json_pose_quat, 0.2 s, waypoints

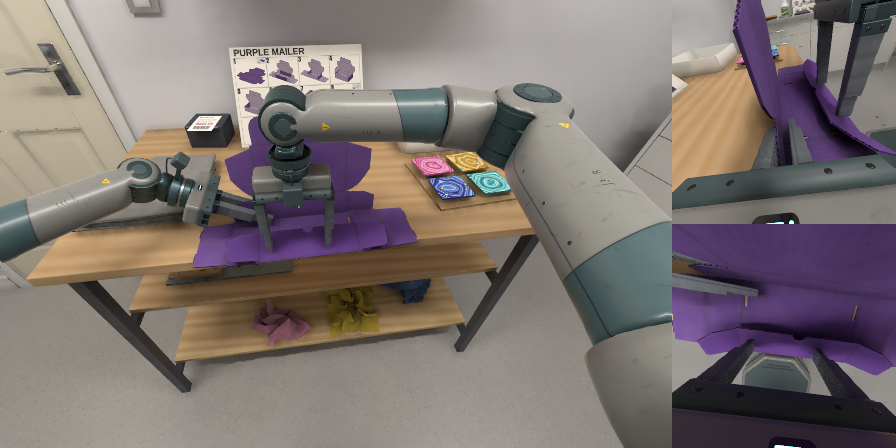R 560 -1 35, 0 1 -100, -2 -100 -1, 110. L 666 68 22, -1 -89 -46, -100 1 -1, 17. Base. Camera 135 -12 460, 73 -12 -67, -16 -99 0
{"right": {"position": [0.560, -0.001, 0.035], "rotation": [0.005, -1.000, 0.009, -0.001], "gripper": 0.110}, "left": {"position": [0.666, 0.068, 0.022], "rotation": [0.367, 0.597, -0.610, 0.370], "gripper": 0.017}, "base": [0.000, 0.000, 0.000]}

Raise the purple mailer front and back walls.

{"right": {"position": [0.563, -0.001, 0.021], "rotation": [0.000, -1.000, 0.011, -0.002]}, "left": {"position": [0.663, 0.059, 0.016], "rotation": [0.372, 0.595, -0.611, 0.366], "gripper": 0.016}}
